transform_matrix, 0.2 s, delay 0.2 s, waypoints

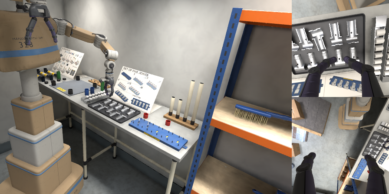R 364 -189 532, 0 0 -100, 0 100 0, 126, tips 0 -74 146, 0 74 147. L 414 321 104, 0 0 -100, -92 38 0, 17, tips 0 17 146, 0 -17 146. Base. Camera 1080 -841 670, -28 88 -39, 93 34 10
right matrix: -1.000 0.000 -0.001 0.364 0.000 1.000 0.000 -0.189 0.001 0.000 -1.000 0.532; gripper: 0.126; thumb: 0.000 -0.074 0.146; index: 0.000 0.074 0.147
left matrix: -0.381 -0.925 -0.003 0.414 -0.925 0.381 0.001 0.321 0.000 0.003 -1.000 0.104; gripper: 0.017; thumb: 0.000 0.017 0.146; index: 0.000 -0.017 0.146
base: 0.000 0.000 0.000

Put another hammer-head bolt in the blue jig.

right matrix: -1.000 0.000 0.000 0.363 0.000 1.000 0.000 -0.188 0.000 0.000 -1.000 0.533
left matrix: -0.390 -0.921 -0.003 0.353 -0.921 0.390 0.000 0.394 0.001 0.003 -1.000 0.112; index: 0.000 -0.018 0.146
base: -0.001 0.000 0.000
